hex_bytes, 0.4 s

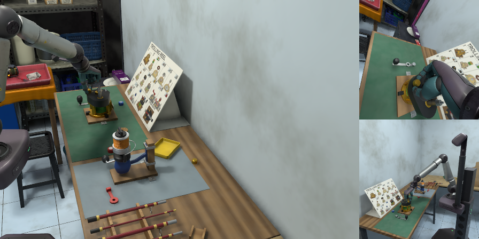R -387 666 1474, 1 100 0, 23 -1 97, 12, tips 16 28 124, 16 66 126, 6 44 69, -10 41 63, -21 41 57. Base. Camera 794, 1 48 88, 100 -3 0

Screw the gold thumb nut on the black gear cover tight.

800800800800800800FFB78887E8028807877FB800800800800800800800800800800800800
